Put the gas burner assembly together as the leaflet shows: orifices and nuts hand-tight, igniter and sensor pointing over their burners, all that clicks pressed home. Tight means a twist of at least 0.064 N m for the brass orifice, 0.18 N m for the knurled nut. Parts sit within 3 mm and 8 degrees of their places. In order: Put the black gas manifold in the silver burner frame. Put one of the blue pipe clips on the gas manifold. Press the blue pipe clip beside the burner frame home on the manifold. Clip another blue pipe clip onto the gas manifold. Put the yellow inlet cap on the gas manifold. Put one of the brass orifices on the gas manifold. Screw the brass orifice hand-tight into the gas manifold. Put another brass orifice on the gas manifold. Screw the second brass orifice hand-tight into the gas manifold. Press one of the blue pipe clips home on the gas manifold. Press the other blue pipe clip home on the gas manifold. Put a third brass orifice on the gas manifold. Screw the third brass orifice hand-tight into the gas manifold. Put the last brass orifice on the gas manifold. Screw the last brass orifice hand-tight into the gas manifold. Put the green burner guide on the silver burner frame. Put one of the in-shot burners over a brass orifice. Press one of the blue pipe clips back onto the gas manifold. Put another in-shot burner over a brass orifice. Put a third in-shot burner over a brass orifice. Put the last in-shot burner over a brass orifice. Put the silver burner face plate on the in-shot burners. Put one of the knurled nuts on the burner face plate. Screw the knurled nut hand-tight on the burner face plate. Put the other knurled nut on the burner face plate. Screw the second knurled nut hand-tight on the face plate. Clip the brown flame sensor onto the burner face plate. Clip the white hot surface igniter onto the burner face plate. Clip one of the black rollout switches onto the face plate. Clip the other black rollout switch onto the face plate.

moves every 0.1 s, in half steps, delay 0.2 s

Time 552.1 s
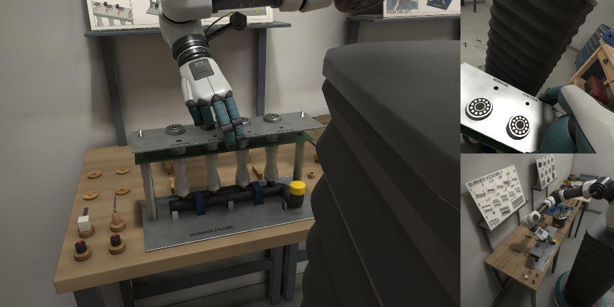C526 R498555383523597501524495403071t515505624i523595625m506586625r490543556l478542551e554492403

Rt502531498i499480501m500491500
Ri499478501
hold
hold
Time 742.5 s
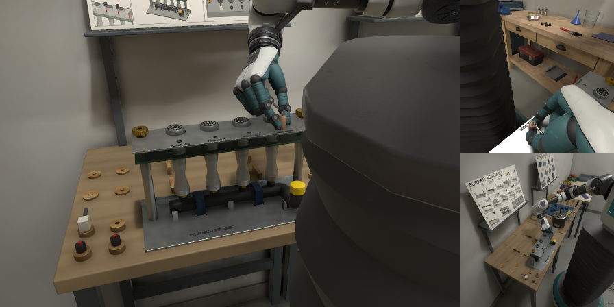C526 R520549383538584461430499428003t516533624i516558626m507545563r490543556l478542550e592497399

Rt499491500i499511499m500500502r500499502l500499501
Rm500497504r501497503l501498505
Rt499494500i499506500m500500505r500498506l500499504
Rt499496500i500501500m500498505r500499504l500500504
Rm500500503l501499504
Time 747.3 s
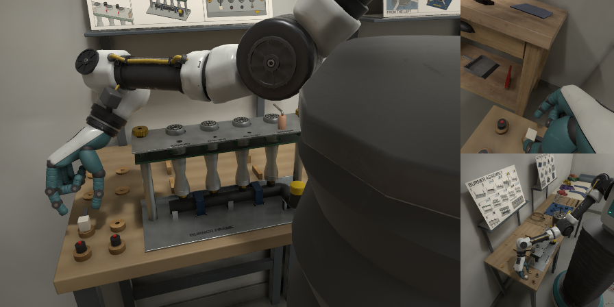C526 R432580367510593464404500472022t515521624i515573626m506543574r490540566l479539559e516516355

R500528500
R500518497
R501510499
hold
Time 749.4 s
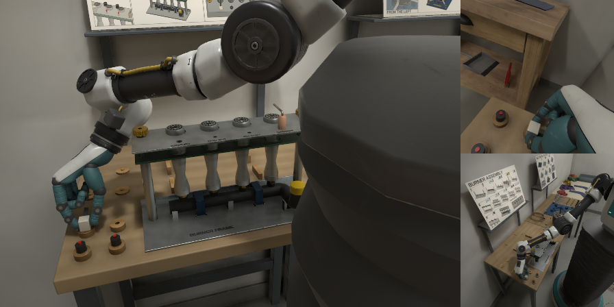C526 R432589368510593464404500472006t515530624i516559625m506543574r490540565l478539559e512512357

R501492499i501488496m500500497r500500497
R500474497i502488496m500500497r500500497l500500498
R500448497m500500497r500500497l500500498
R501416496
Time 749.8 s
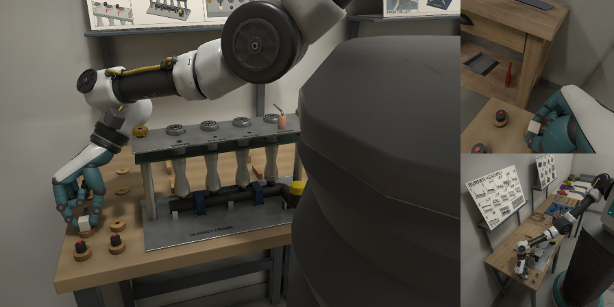C526 R432589368510593464404500472005t515531624i516559625m506544569r490540561l479540555e512512357

R508396494m500500497r500501498l500501498
R517384494
R528382494m500500497r499501498
R545388496
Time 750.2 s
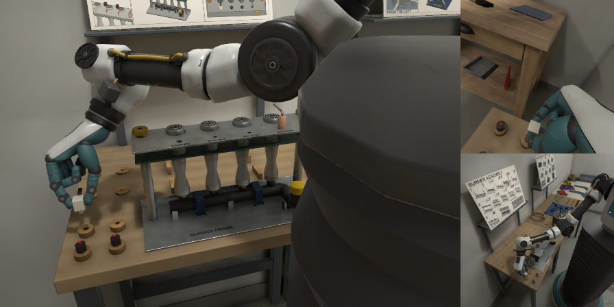C526 R432575367510593464404500473005t515531624i516559625m506544566r490540558l479540553e518518354

R561396497499500499500m500501498r500501499l500501499
R579406501
R591418504
R602434506t502512497r499502499
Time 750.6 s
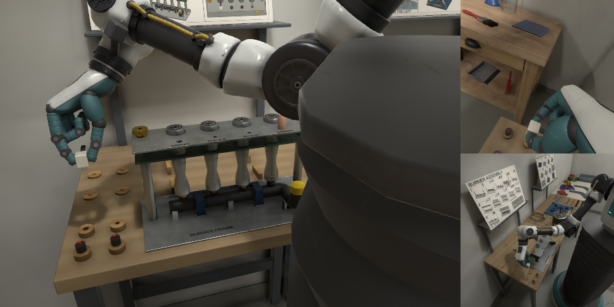C526 R438556367510593464404500473005t515531624i516559625m507544563r490541557l478541552e525523353

R608448509499500499500
R612468510
R608488509
R588512507
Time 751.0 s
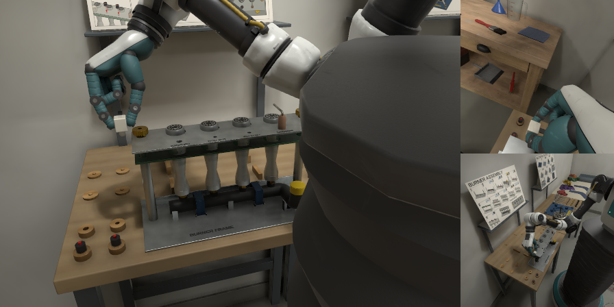C526 R459541368509593465404500474005t515531624i516559625m507545563r490543556l478542551e541528359

R562526504
R533522501
hold
hold
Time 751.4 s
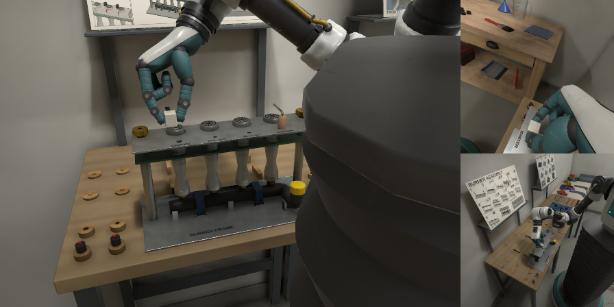C526 R476542370510593464404500474005t516531624i516559625m507545563r489543556l478542551e563528369

hold
R499498499
hold
hold
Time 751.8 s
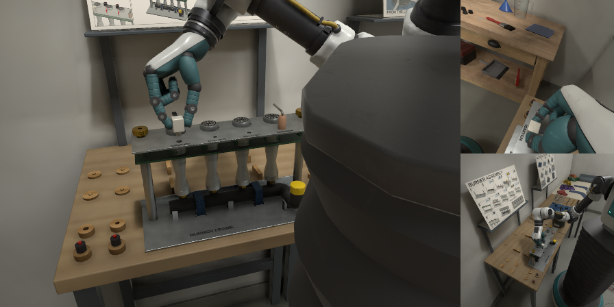C526 R478543370510593464404500474005t516531624i516559625m507545563r489543556l478542551e565527370

R499500499
hold
hold
hold
hold
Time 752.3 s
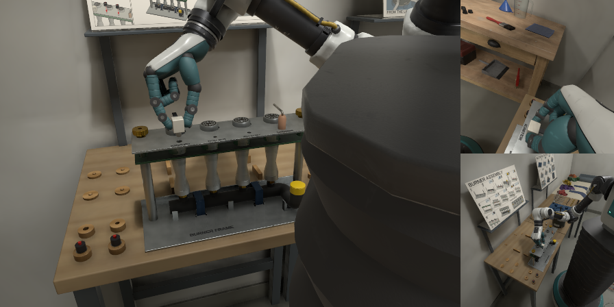C526 R478543370510593464404500473005t516531624i516559625m507545563r489543556l478542551e565527370

R499502499
R500506500499498499500
R500508500
R499506499
R499506499
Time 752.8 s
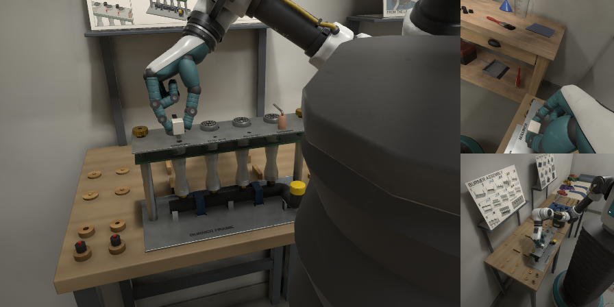C526 R478545371511592463404500473005t516531624i516559625m507545563r489543556l478542551e565527370

R499506499
R500504497
R500504497
R500504497
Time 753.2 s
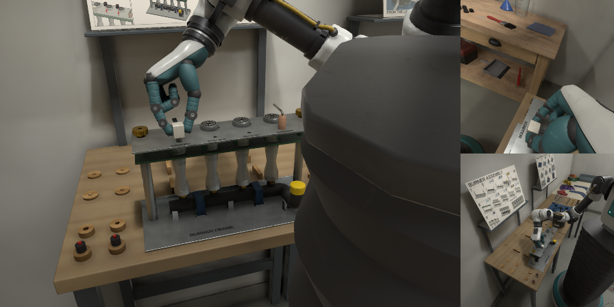C526 R477546371511592463404500473005t516531624i516559625m507545563r489543556l478542551e565528369

R500504497
R500502497
R500502497
R499504499
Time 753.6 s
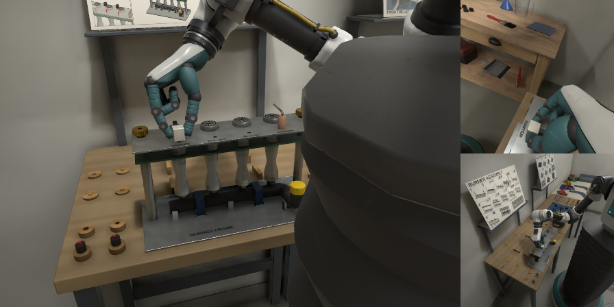C526 R478547371511592463404500473005t516531624i516559625m507545563r489543556l478542551e565528369

R499504499
hold
hold
Rt501509497i501491497
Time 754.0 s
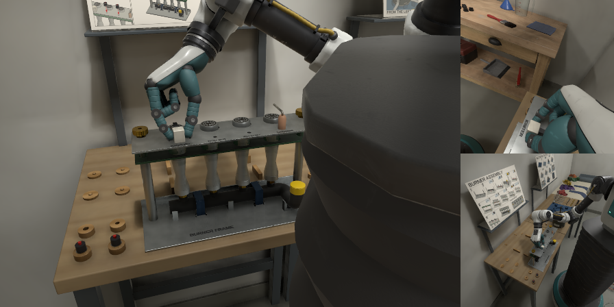C526 R477548371511592463404500473005t516531624i516559625m507545563r489543556l478542551e565528368

Rt500503499i500497499
R500500497500498500500t500499500i500501500
Rt500497500i500503500
Rt500495500i500505500
Rt500492500i500510500m500499505r500498504l500498504
R499498499t499496500i499508500m500499504r500499503l500499503
Rm500499509r500498506l501498505
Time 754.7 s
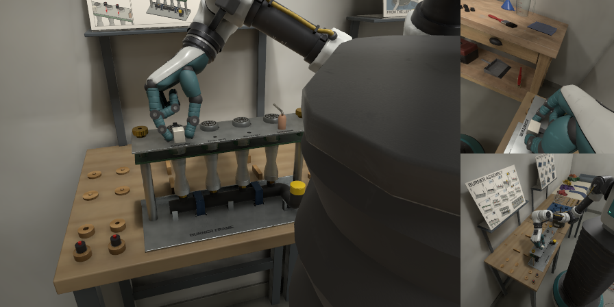C526 R478548371511592463404500472011t516528624i516562625m507545563r489543556l478542551e565528368

Rm500500506r500499504l501500503
Rm500500506r500500504l500500503
Rm500500502r500500502l500500502
Ri500499500m500500502r500500502
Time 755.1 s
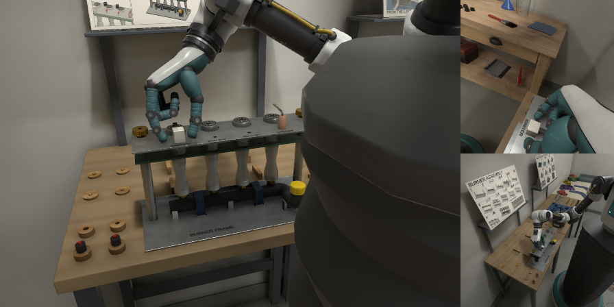C526 R477549371511592463404500472018t515523624i515570625m507543570r490541561l478540556e565528368

Rr500500502l501500501
Rr500500502l501500501
R500488497
R500474497r500499501l500499501
R503458500t500498500i500502500
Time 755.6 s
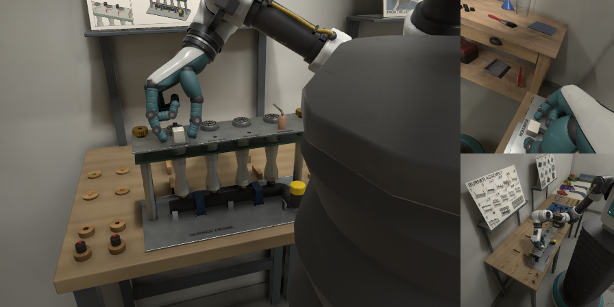C526 R477548371511592463404500472018t515524624i515570625m507543574r490541565l479540559e565528368

R506450506500496500500
R509458508
R504476504
hold
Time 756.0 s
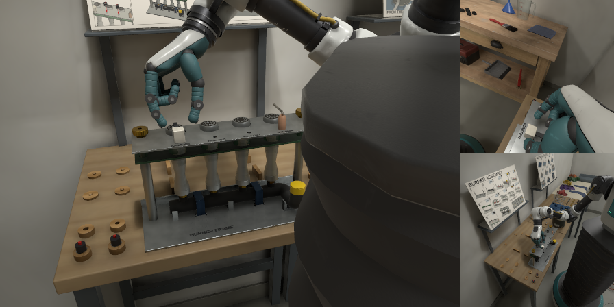C526 R478542371511592463404500471020t515522624i515571625m507543574r490540566l478539560e565526372

hold
hold
hold
hold
B500500504
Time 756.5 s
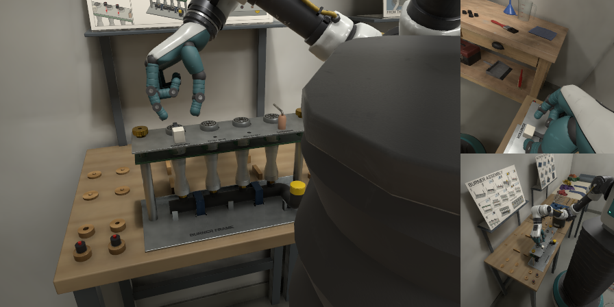C526 R479539372512592463405500470021t515522624i515572625m507543574r490540566l478539560e566525375

B500500515
B501499530
B501499546
B501499558
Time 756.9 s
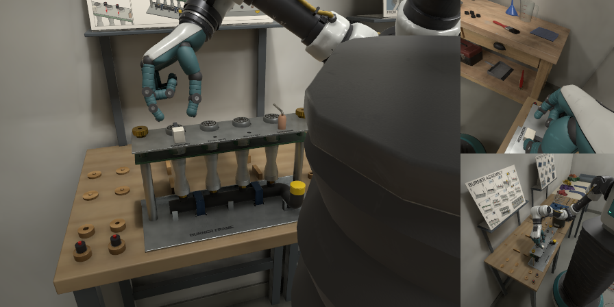C526 R477539370513592464405500467021t515522624i515572625m507543574r490540566l478539560e564525375

R499498499 B501499567
B501499571
B502499573
B502499569
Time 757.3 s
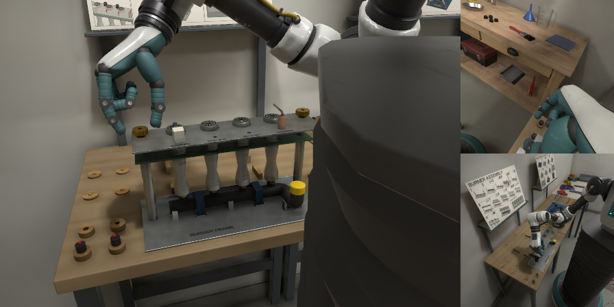C526 R464540357519592466412500452021t515522624i515572625m507543574r490540566l478539560e551525377

B501499562
B500499550
B501499536
B501500519
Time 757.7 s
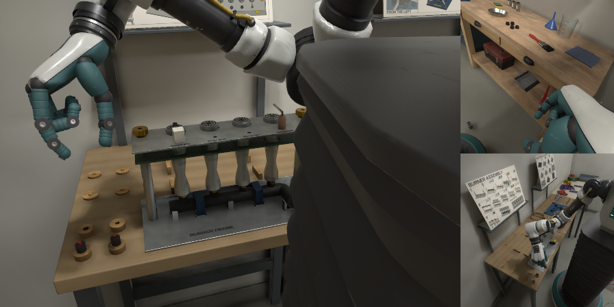C526 R453540342524592470422500437021t515522624i515572625m507543574r490540566l478539560e533525376

hold
hold
R501500499500498500500 B500500500
R500522511500490500500
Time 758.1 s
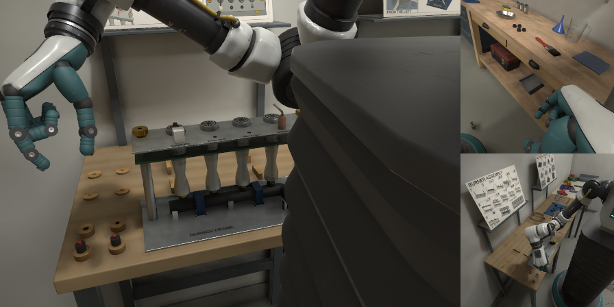C526 R450540335526592472427500432021t515522624i515572625m507543574r490540566l478539560e527525375

R499548524500482500500
R497574538500472500500
R497588544500466500500
R497598550500462500500
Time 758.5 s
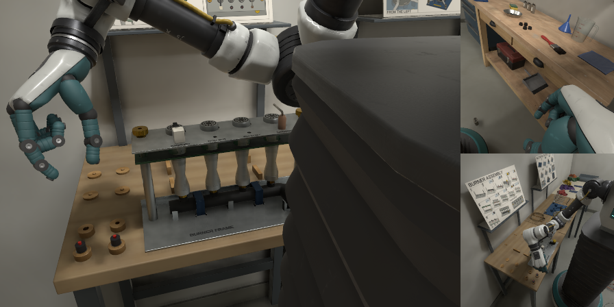C526 R450546338529592474432500426021t515522624i515572625m507543574r490540566l478539560e527524376

R497600550500462500500
R497596550501462501500
R495590545501464501500
R497578538501472501500
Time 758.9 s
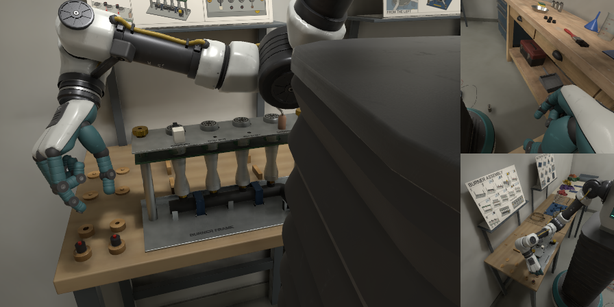C526 R449565348535592481452500412021t515522624i515572625m507543574r490540566l478539560e522524373

R499562527500480500500
R502536516501488501500
hold
hold
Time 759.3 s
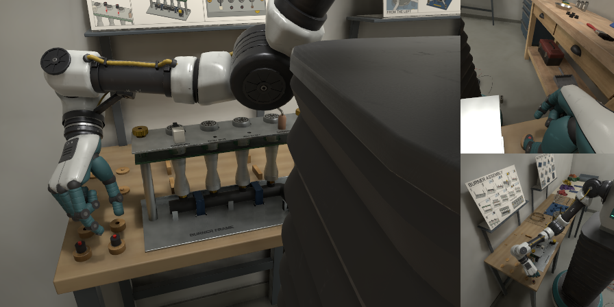C526 R449579355537592487467500405021t515522624i515572625m507543574r490540566l478539560e512523368

hold
hold
hold
R501516499
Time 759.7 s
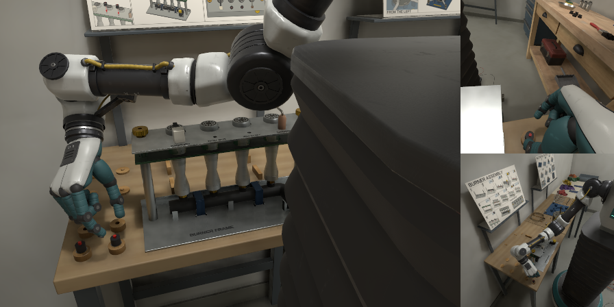C526 R449581356537592488470500405021t515522624i515572625m507543574r490540566l478539560e511522367

R501534499
R501540499
R501530499
R500520497
R501510499
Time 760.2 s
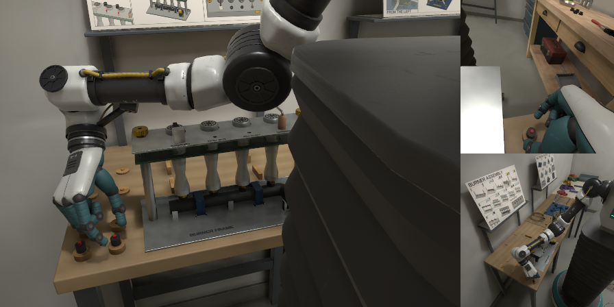C526 R449586356537592488470500405021t515522624i515572625m507543574r490540566l478539560e509522366

R501504499
hold
hold
hold
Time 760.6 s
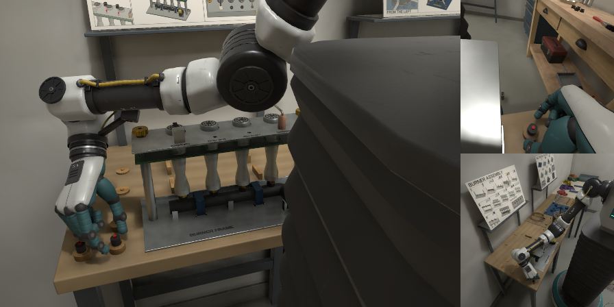C526 R449589356537592488470500405021t515522624i515572625m507543574r490540566l478539560e508522364

hold
hold
R503494497
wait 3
Ri500499500
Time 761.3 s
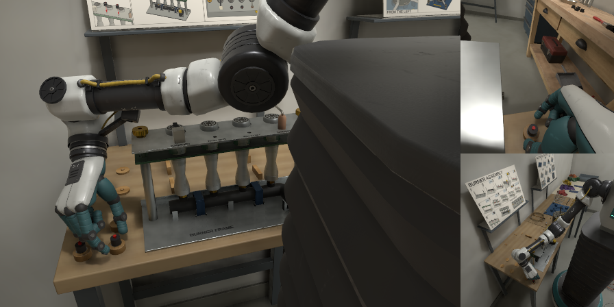C526 R449589356537592488470500405021t515522624i515572625m507543574r490540566l478539560e508522364

Rt500505499i500495499m500500499r500500499l501500499
R501498501t500504500i500495500m499500500r501500500l501500500
Ri500496500
R501498499t500502501i500497501m500500501
Rt500503500i500495500r499500500
Rt500504500i500495500
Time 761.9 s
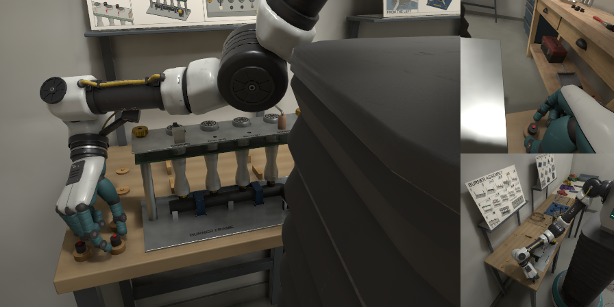C526 R449589356537592488470500405014t515526624i515567625m506543574r491540566l479539559e508522365

Rt500504500i500494500
Rt500504500i500495500
Rt500504500i501494500
Rt500504500i501494500
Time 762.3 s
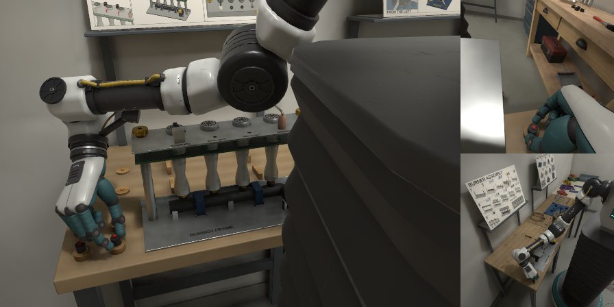C526 R449589356537592488470500405007t515530624i515561626m506543575r490540566l479539560e508522364

Rt500502499i501495498m500500499
Rt500508497i501491496m500500497r500501498l500501498
Rt501514495i502487494r500500497l501500497
Rm500500497l501500497
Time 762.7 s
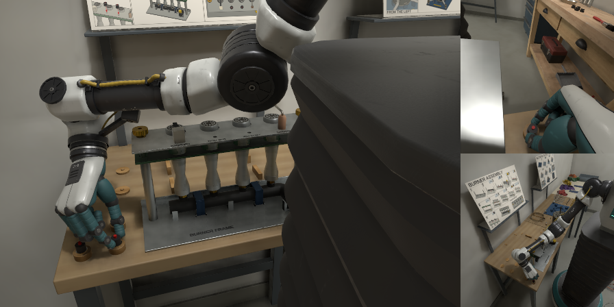C526 R449589356537592488470500405005t515531625i516558626m506543574r490540566l479539560e508522364

Rt502514496m500500497r500500497l501500497
Rm500500497r500500497
Rm500500497r500500497l500500498
Rm500500497r500501497l500500498
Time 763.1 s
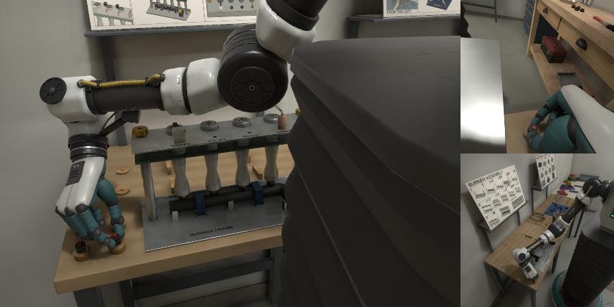C526 R449589356537592488470500405003t515532624i516557625m507544571r490540563l479539556e508522364

hold
R501484499m500500497r500501497l500501498
R501464499
R500436500m500500497r500501498
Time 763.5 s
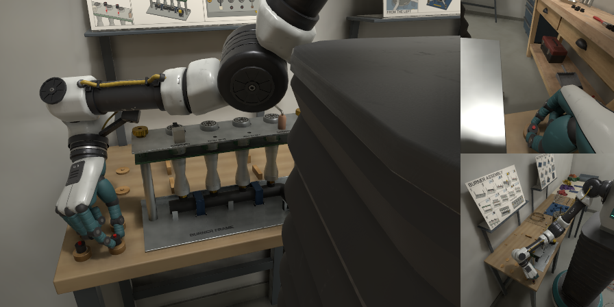C526 R449589356537592488470500405003t515532624i516557625m507544567r490541559l479539554e508522364

R497410500501498499500m500501498l500501499
R496392499
R496384499499498499500m500501499r500501499l500501499
R504382501499496499500
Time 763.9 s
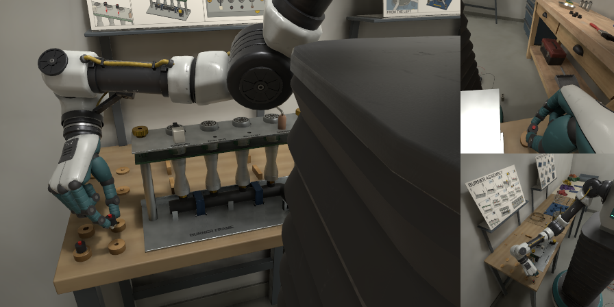C526 R448577356537592489470501405004t515532624i516557625m507544564r490542557l478541552e511522368

R516382507499494499500
R534390511500492500500
R555402514499492499500
R578420517499492499500
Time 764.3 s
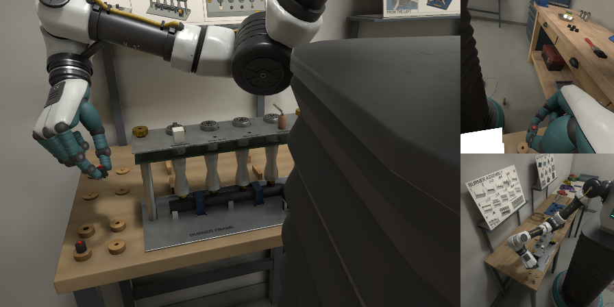C526 R449557357537592490472500404004t515532624i516557625m507545563r490542556l478541551e513519376

R597438520499492499500
R604460519499490499500
R602476518499492499500
R594488515499492499500
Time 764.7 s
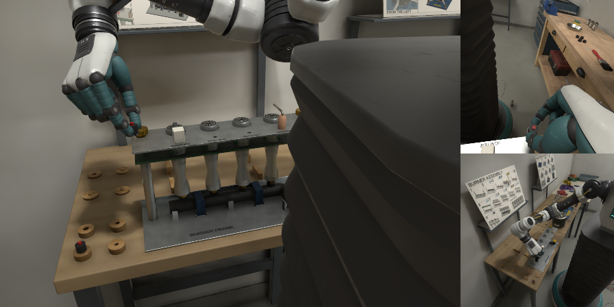C526 R465540361537592493479501402004t515532624i516557625m507545563r490542556l478541551e525510394

R581496514
R561500509499496499500
R530500504
hold
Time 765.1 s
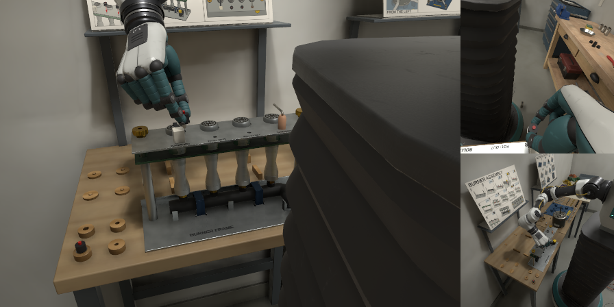C526 R483538364538592495484501401004t515532624i516557625m507545563r490542556l478541551e539484414

hold
R499498499
hold
hold
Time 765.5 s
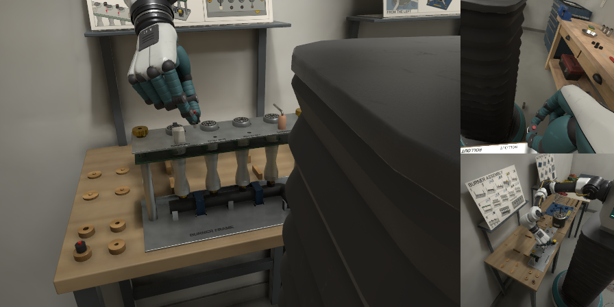C526 R485539365538592494484500401004t515532624i516557625m507545563r490542556l478541551e539473418

hold
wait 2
R497500497t503514496r499501500
hold
R497498497
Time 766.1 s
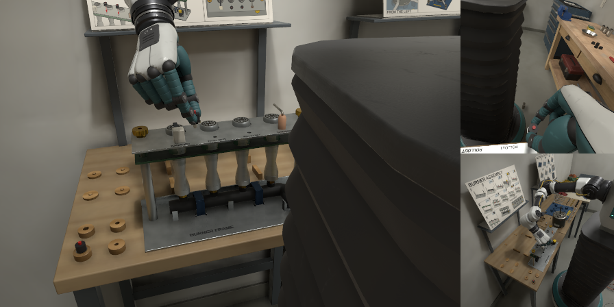C526 R485539365538592494484500401004t515532624i516557625m507545563r490542556l478541551e539473418

hold
hold
hold
B500500492
B500501476
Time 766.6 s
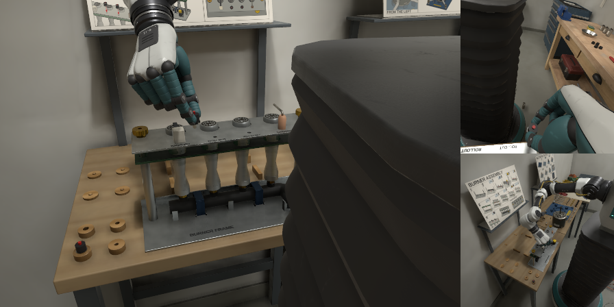C526 R485539365538592494484500401004t516532624i516558625m507545563r489543556l478541551e539474417

B500501458
B499502445
B499502438
B499502439
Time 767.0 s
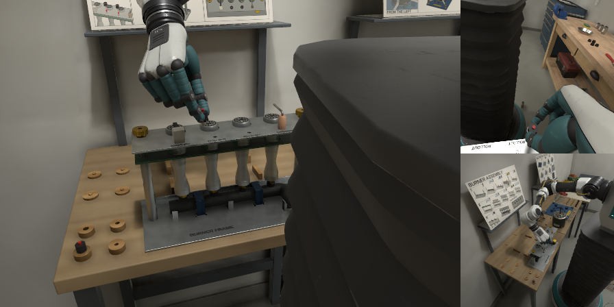C526 R489539368538592492478500402004t516532624i516558625m507545563r489543556l478541551e547474417

B499501449
B500501464
B500500483
hold
